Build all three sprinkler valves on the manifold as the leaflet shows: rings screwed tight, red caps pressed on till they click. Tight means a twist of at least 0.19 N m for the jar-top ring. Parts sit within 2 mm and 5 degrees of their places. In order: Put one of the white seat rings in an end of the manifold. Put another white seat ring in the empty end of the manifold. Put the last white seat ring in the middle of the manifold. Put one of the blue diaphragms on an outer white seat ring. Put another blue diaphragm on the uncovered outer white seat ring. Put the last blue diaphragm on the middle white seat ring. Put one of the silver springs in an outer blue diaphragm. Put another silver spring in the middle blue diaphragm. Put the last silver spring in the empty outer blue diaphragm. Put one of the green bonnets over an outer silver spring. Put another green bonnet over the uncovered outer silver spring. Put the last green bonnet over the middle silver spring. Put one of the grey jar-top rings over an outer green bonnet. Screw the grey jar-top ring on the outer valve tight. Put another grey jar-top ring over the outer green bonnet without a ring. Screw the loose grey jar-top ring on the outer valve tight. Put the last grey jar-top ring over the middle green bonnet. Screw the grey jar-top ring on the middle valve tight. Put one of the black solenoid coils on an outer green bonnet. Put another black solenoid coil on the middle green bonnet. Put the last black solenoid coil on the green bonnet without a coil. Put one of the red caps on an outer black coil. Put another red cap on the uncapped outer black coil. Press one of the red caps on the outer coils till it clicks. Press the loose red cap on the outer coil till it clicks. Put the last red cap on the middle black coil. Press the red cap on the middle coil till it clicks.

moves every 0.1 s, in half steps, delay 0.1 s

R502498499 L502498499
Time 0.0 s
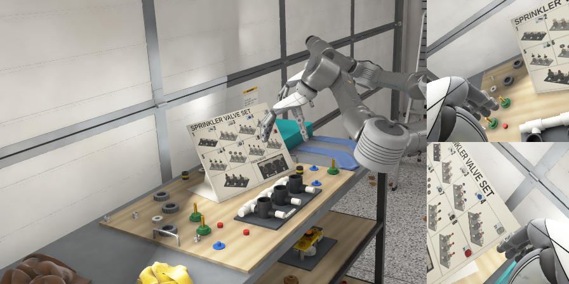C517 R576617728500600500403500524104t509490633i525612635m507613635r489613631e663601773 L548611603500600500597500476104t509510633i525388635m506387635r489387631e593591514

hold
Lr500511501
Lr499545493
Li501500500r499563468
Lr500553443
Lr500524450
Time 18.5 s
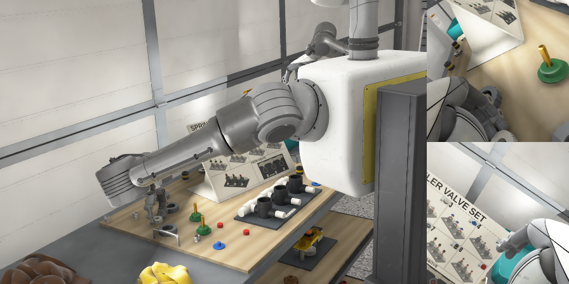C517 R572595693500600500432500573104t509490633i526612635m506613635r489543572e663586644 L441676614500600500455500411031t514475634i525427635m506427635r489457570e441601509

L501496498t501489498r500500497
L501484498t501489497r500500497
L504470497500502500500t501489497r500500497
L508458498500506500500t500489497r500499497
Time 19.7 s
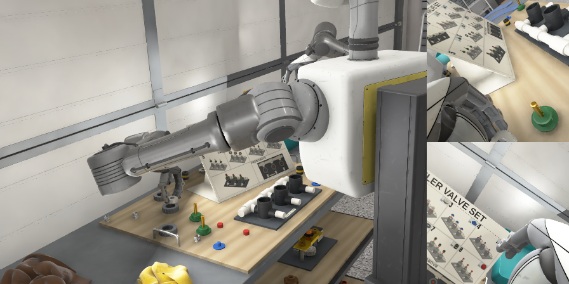C517 R573595693500600500432500573104t509490633i526612635m506613635r489543572e663587644 L457658613500600500442500419030t515474634i525428636m506428635r489454560e438593508

L606476498499524497500t500488498
L613480497499526497500t500489498
L615484498500526500500t500489497
L615486498500526500500t500489497
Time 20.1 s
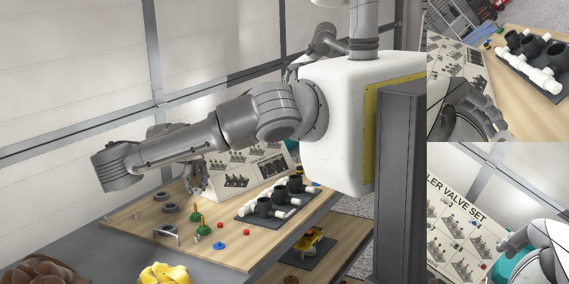C517 R573595693500600500432500573104t509490633i526612635m506613635r489543572e663587644 L479653613500600500429500429030t514474634i525428636m506428635r489453560e439593512

L615490498499524497500t500489498e517510552
L613494497499524497500t500489498
L613494497501524498500t500489498
L616498496500522500500t500488498
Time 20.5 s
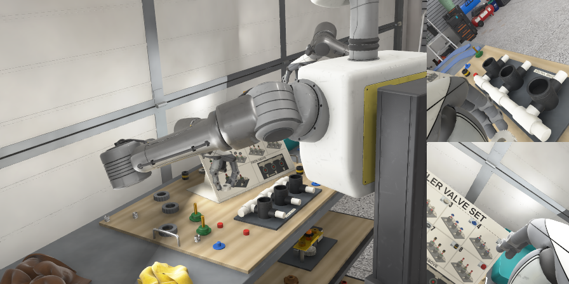C517 R573595693500600500432500573104t509490633i526612635m506613635r489543572e662587645 L502651613500600500418500443030t514474634i525428636m506428635r489453560e442596522

L611500496500520500500t500488498
L597502497501518498500t500489498
L581506498501514498500t500489497i500506498
L556506496500510500500t500489497
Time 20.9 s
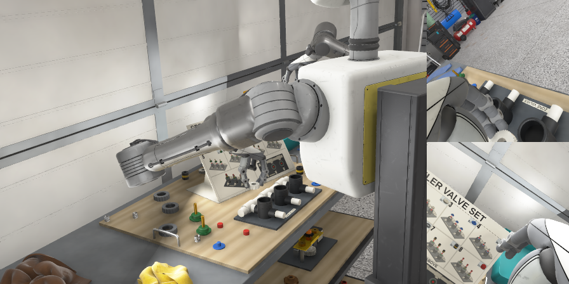C517 R573595693500600500432500573104t509490633i526612635m506613635r489543572e662587645 L525651613500600500410500456030t514474634i525428636m506428635r489453560e449600534

L535506494500506500500t500488498
L515502497t499488498
Lt499488498i499505499
L501498498501500498500t500488497
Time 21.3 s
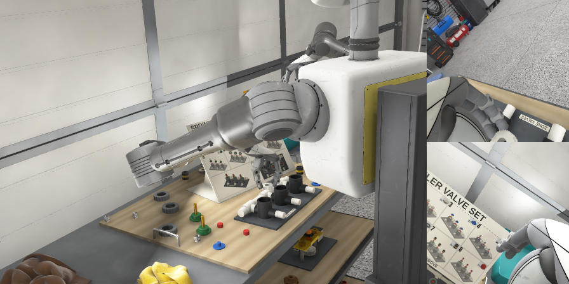C517 R573595693500600500432500573104t509490633i526612635m506613635r489543572e662587645 L534652613500600500408500460030t514474634i526428635m507428635r489453560e453603539

Lt500488497
L498500495t499489498
L493502487t499489498i499506499
L489506478t499489498
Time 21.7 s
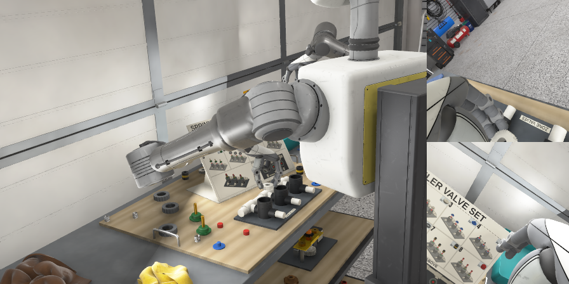C517 R573595693500600500432500573104t509490633i526612635m506613635r489543572e662587645 L534653613501600500408500460030t515474634i526428635m507428635r489453560e453603538

L486512472t499488498
L486518472t500488498
L489520478t500488497
L493520487t499488497
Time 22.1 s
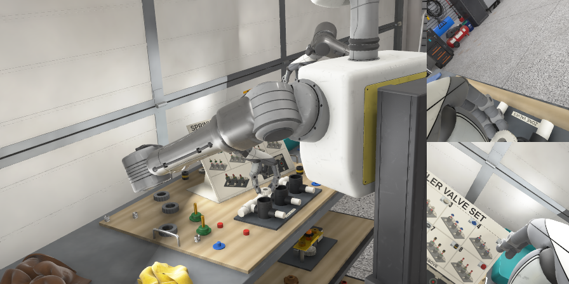C517 R573595693500600500432500573104t509490633i526612635m506613635r489543572e662587645 L531655608501600500408501460030t514474634i526428636m507428635r489453560e451604533

L497518494t499488497
L499514497t499489498m500505499
L499510497t499489498
L499510497t499489497
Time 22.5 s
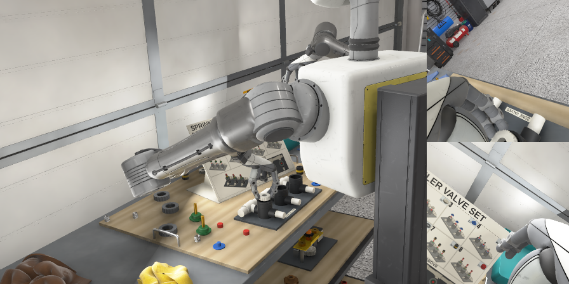C517 R573595693500600500432500573104t509490633i526612635m506613635r489543572e663587645 L530659607501600500408501460030t515474634i526428636m507428635r489453560e451606531

Lt499488497
Lt499488497
Lt499488498
Lt499488498
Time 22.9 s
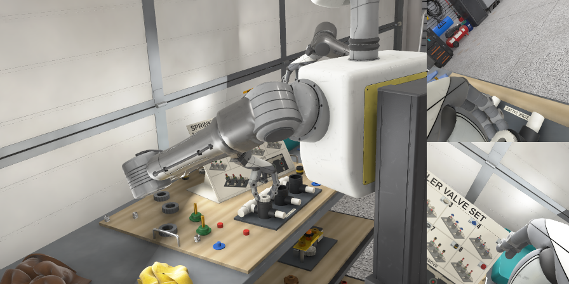C517 R573595693500600500432500573104t509490633i526612635m506613635r489543572e662587645 L530660607501600500408501460030t515474634i526428636m507428635r489453560e451607531

Lt500491498i499504499m500504499
Lt500497500i500501500m500501500
Lt500500499i500499500m500499500
Lt500501500
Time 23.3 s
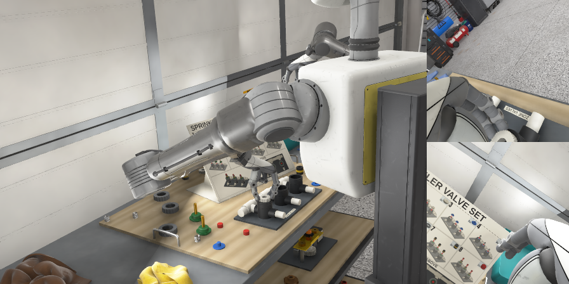C517 R573595693500600500432500573104t509490633i526612635m506613635r489543572e662587645 L530660607501600500408501460031t514475634i526428636m507428635r489453560e451607531

Li500499500m500498500
Lt500501500i500499500
Lt500502500i500497500m500496501
Lt499506500i500492500m500490501r500501503
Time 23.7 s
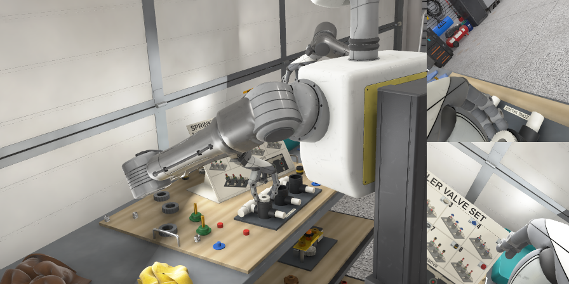C517 R573595693500600500432500573104t509490633i526612635m506613635r489543572e662587645 L530660607501600500408501460034t514477634i526427636m507427635r489453560e451607531

Lt499508500i500489500m500484501r500503506
Li500491500m500483500r500503507
Lt500503500m500494500r500502507
Lm500501500
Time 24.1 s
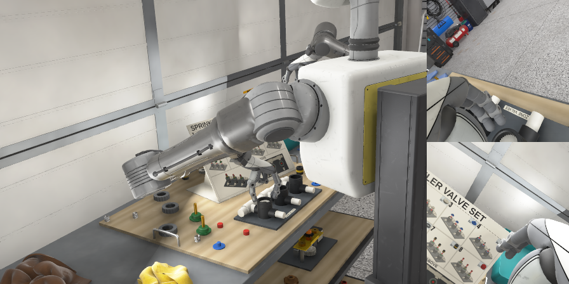C517 R573595693500600500432500573104t509490633i526612635m506613635r489543572e662587645 L530661607501600500408501460051t513483634i526417636m507415636r489455565e451607531

Lt500499500m500504500r500500503
hold
Lr500500501
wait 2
L499490497
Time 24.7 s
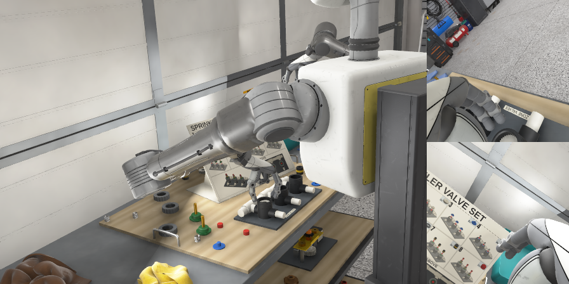C517 R573595693500600500432500573104t509490633i526612635m506613635r489543572e663587645 L530661607501600500408501460054t513484634i526415636m507414635r489457571e451607531

L500480496
L500468496
L501462498
L501466498
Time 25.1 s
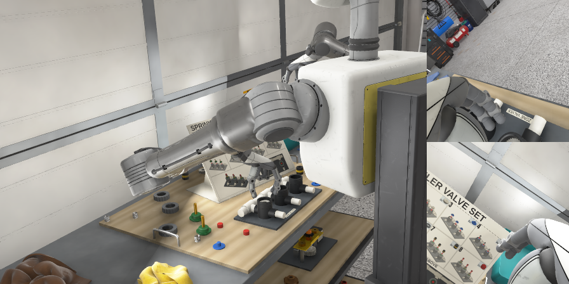C517 R573595693500600500432500573104t509490633i526612635m506613635r489543572e662587645 L530656607501600500408501460054t513484634i526415636m507414635r489457571e450605532

L499476497
L499486497
hold
hold
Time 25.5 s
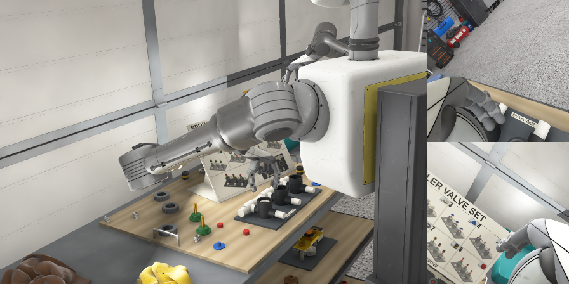C517 R573595693500600500432500573104t509490633i526612635m506613635r489543572e662587645 L530652607501600500408501460054t513484634i526415636m507414635r489457571e449602532

hold
L498490504500496500500
L498480512500490500500
L496466525500480500500
L493458535500472500500
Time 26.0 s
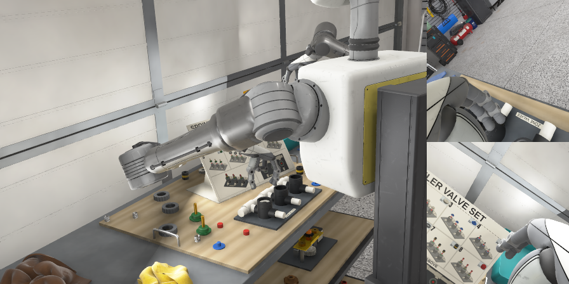C517 R573595693500600500432500573104t509490633i526612635m506613635r489543572e662587645 L530650609501600500410500457054t513484634i526415636m507414635r489457571e449602533

L491448547502464501500
L490444553502458501500
L490450549500462500500
L492460541500470500500
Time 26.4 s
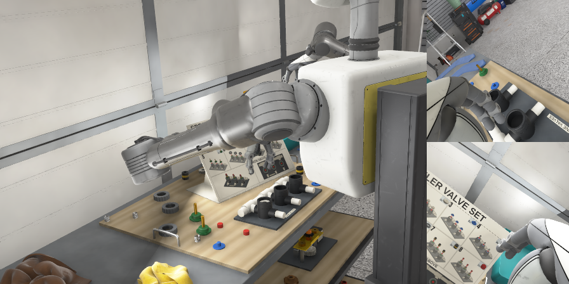C517 R573595693500600500432500573104t509490633i526612635m506613635r489543572e663587645 L528639620500600500425500434054t513484634i526415636m507414635r489457571e451600537

L494472528502478501500
L495482518502486501500
L498490508
hold
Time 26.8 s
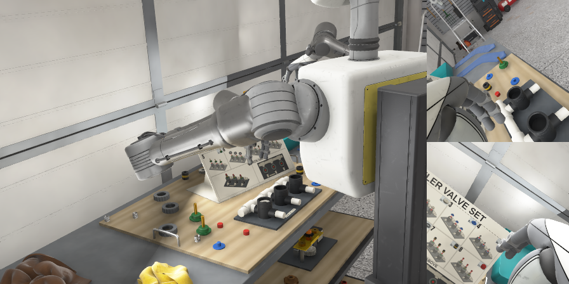C517 R573595693500600500432500573104t509490633i526612635m506613635r489543572e663587645 L527634626500600500435500424054t513484634i526415636m507414635r489457571e452598542

hold
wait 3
L498500495
hold
hold
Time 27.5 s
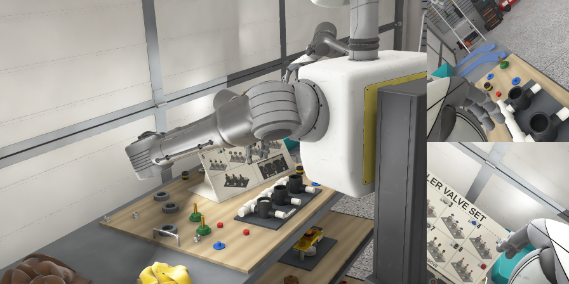C517 R573595693500600500432500573104t509490633i526612635m506613635r489543572e663587645 L527634626500600500435500424054t513484634i526415636m507414635r489457571e453598542

hold
R499494497 L499496497
R499482497e495486502 L499484497e501484503
R500468496e495470502 L499468497e501468503
R500454496e494458503 L499454497e501456503
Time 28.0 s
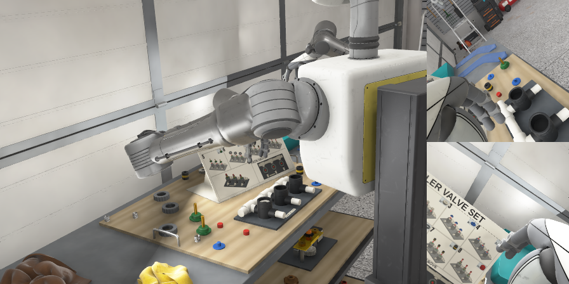C517 R573593694500600500432500573104t509490633i526612635m506613635r489543572e662586645 L527632626500600500435500424054t513484634i526415636m507414635r489457571e452597542

R500446496e491454504 L500448496e500454504
R499448497e491456504 L500450496e500456504
R499458497e495462502 L499460497e503460504
R499460497e495462502 L499460497e503460504
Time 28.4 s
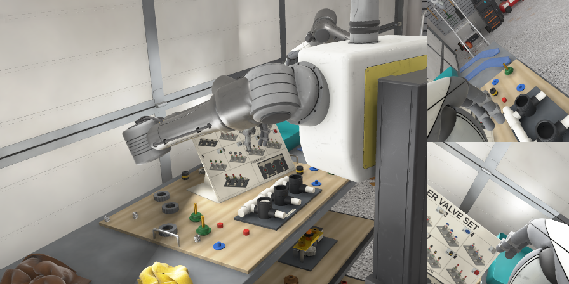C517 R573583693500600500432500573104t509490633i526612635m506613635r489543572e662576645 L527622626500600500435500424054t513484634i526415636m507414635r489457571e452588542

R500460496e495462502 L499460497e504460502
R500454496e495458502 L499454497e501458503
R500456496e495460502 L500458496e501460503
R500460496e492464502 L500460496e501462503
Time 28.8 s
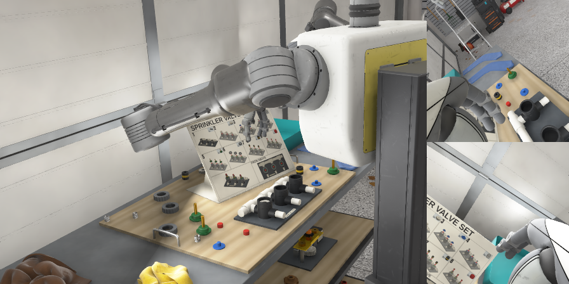C517 R573576693500600500432500573104t509490633i526612635m506613635r489543572e662568645 L527615626500600500435500424054t513484634i526415636m507414635r489457571e452579542

R499464497e493466501 L499464497e504464502
R497466496e496464500 L499466497e504464500
R497476496e496472500 L499478497e504472500
R500490496
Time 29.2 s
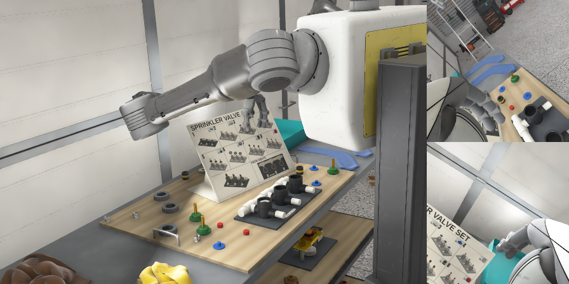C517 R573568693500600500432500573104t509490633i526612635m506613635r489543572e662560645 L527606626500600500435500424054t513484634i526415636m507414635r489457571e452572542

hold
hold
L499496497
hold
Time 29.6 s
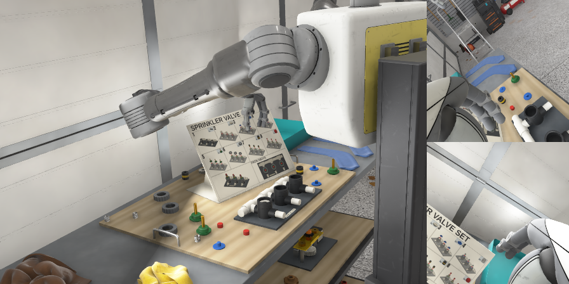C517 R573568693500600500432500573104t509490633i526612635m506613635r489543572e663559644 L527606626500600500435500424054t513484634i526415636m507414635r489457571e453570542

B500499501
B499496506
B497492513
B495487521
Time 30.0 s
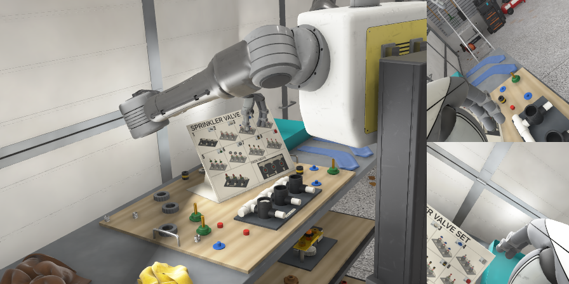C517 R571567693500600500431500572104t509490633i526612635m506613635r489543572e662559645 L526606625500600500436500423054t513484634i526415636m507414635r489457571e453570541

B494481529
B492476537
B491472544
B490468550
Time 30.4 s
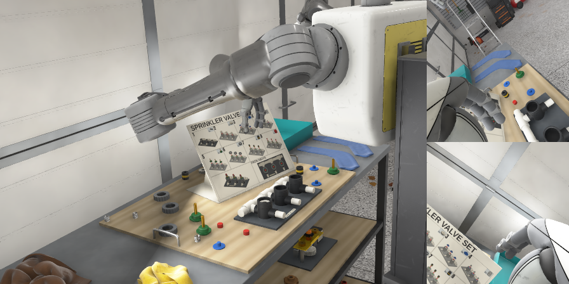C517 R563567693500600500425500566104t509490633i526612635m506613635r489543572e659558653 L524606621500600500443500418054t513484634i526415636m507414635r489457571e458570532

B489464556
B488460562
B487456568
B486453573
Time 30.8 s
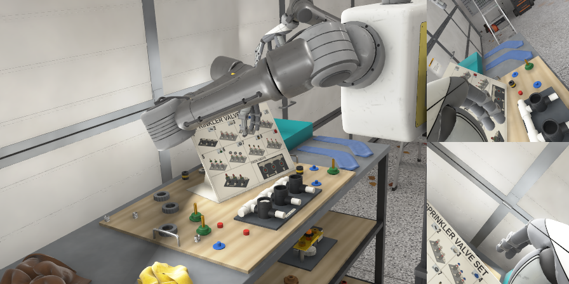C517 R548567691500600500415500552104t509490633i526612635m506613635r489543572e649559667 L522606614500600500458500409054t513484634i526415636m507414635r489457571e471570516

B486450577
B485448580
B485446583
B484445585
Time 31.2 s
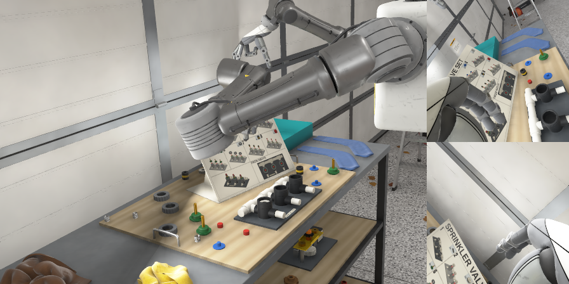C517 R528567685500600500405500532104t509490633i526612635m506613635r489543572e633558683 L520606604500600500479500402054t513484634i526415636m507414635r489457571e492570497

B485444587
B484443587
B484443587
B484444587
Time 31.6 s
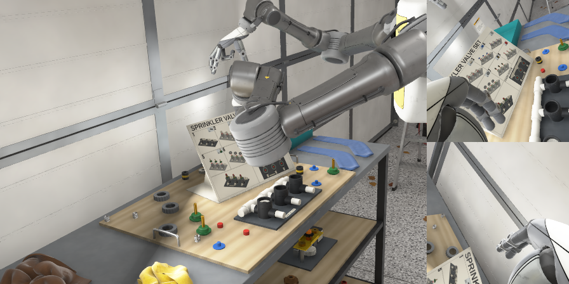C517 R509567673500600500400500507104t509490633i526612635m506613635r489543572e611558697 L521606592500600500504500400054t513484634i526415636m507414635r489457571e521570481

B485445585
B485446583
B486448580
B486450577
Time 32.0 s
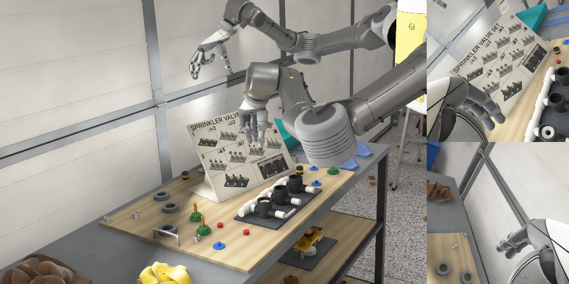C517 R493567657500600500402500482104t509490633i526612635m506613635r489543572e586558705 L525606581500600500529500404054t513484634i526415636m507414635r489457571e552570474

B486452573
B487456568
B488460563
B489463557
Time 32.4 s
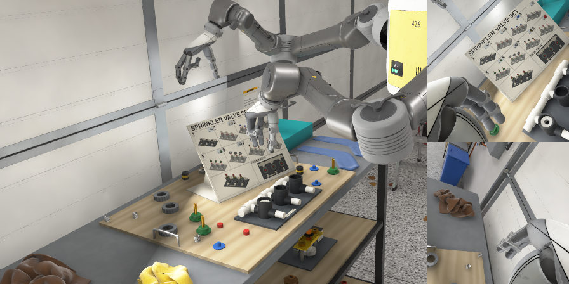C517 R484567641500600500407500462104t509490633i526612635m506613635r489543572e564558707 L530606574500600500548500412054t513484634i526415636m507414635r489457571e579570474

B490467550
B491472544
B492477537
B494481529
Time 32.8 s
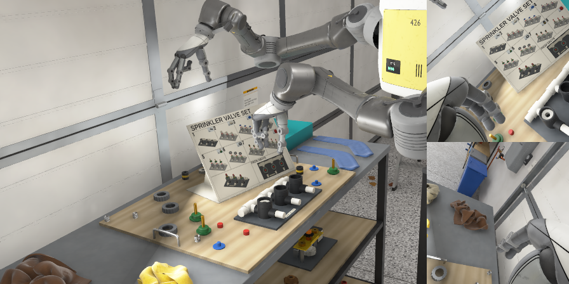C517 R479567628500600500414500450104t509490633i526612635m506613635r489543572e548558705 L535606569500600500560500420054t513484634i526415636m507414635r489457571e599570477

B495486522
B497491514
B499496506
hold
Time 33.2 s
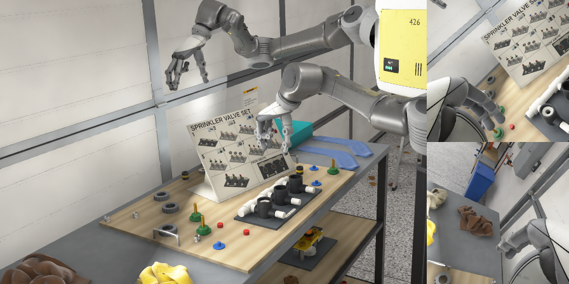C517 R478567623500600500417500445104t509490633i526612635m506613635r489543572e541558704 L537606567500600500564500423054t513484634i526415636m507414635r489457571e607570479

hold
hold
hold
hold
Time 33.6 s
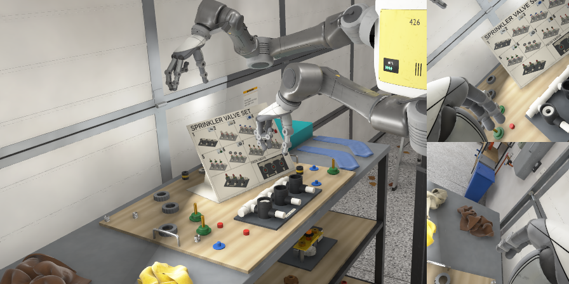C517 R478567623500600500417500445104t509490633i526612635m506613635r489543572e541558704 L537606566500600500564500423054t513484634i526415636m507414635r489457571e607570479

E493502
E471509
E439520
E406531
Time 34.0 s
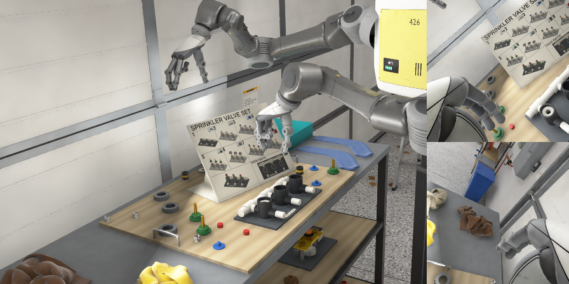C517 R478567623500600500417500445104t509490633i526612635m506613635r489543572e541559704 L537606567500600500564500423054t513484634i526415636m507414635r489457571e607570480

E385538
E380540
E395535
E426525
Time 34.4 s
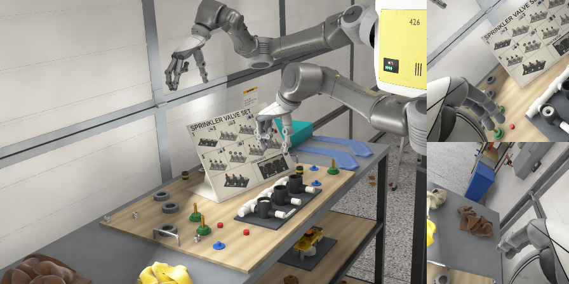C517 R478567623500600500417500445104t509490633i526612635m506613635r489543572e541559704 L537606567500600500564500423054t513484634i526415636m507414635r489457571e607570480

hold
hold
hold
hold
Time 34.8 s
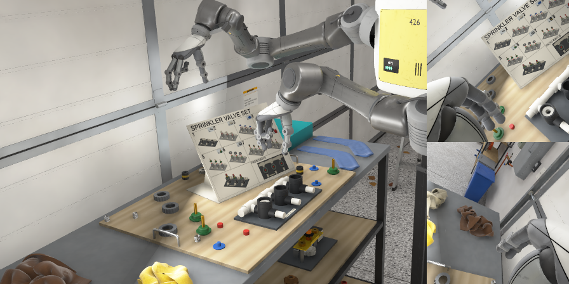C517 R478567623500600500417500445104t509490633i526612635m506613635r489543572e541558704 L537606567500600500564500423054t513484634i526415636m507414635r489457571e607570480

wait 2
R504498500t500502501i500499500
R503502507t501506501i500496501m500496500
R500510517500502500500t501509501i500493500m500493500
R499528535500504500500t502510500i500490500m500490500
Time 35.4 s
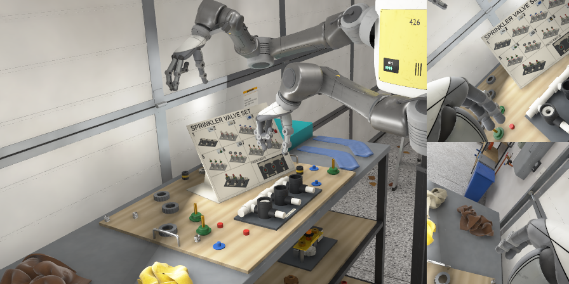C517 R477568624500600500417500445101t509493634i526609636m506611635r489543572e541559704 L537606567500600500564500423054t513484634i526415636m507414635r489457571e607570480

R499546550500506500500t501507500i500490500m500489500
R496558564500506500500i500490500m500489500
R493562574500506500500t500502499i500490500m500489500
R492564581t501506500i500489500m500489500
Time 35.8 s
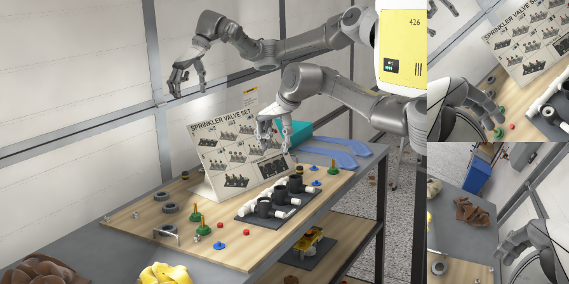C517 R476578636500600499414500448078t511502634i526596636m506597635r489543572e547562712 L537606567500600500564500423054t513484634i526415636m507414635r489457571e607570480

R492560585501504502500t501509500i500496500m500495500
R492556587t502510500i500496500m500496500
R491550590t500502500i500497500m500497500
R490548593502498499500t500514499i499490499m500490498r501500497
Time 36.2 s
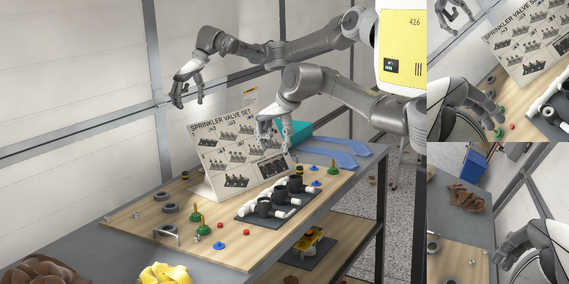C517 R474591654500600499413499450060t512512634i526588636m506589635r489543572e558565722 L537606567500600500564500423054t513484634i526415636m507414635r489457571e607570479

R491546594502496499500t500501500i500500499m500499500r501500500
R495546593500494500500t500504500i500500499m500499500
R499548587501492502500t499497500i500505501m500505501r500500501
R499548582501490502500i500502501
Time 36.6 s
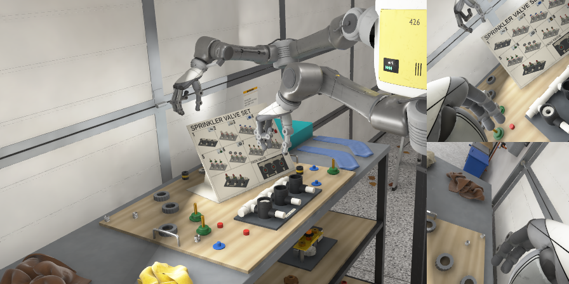C517 R471601673500600499415500447052t513516634i525585635m506585635r490543571e567565730 L537606567500600500564500423054t513484634i526415636m507414635r489457571e607570479

R502550579500488500500
R503554572500488500500t500499500
R505556565502490499500
R507558560503488501500
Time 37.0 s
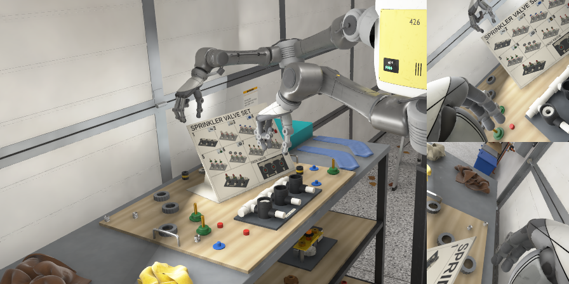C517 R471613690500600499420500440056t513515634i525587636m506587635r490543571e574566733 L537606567500600500564500423054t513484634i526415636m507414635r489457571e607570479

R508560557501488502500
R510568556500486500500
R512576556502486499500
R513578553502486499500
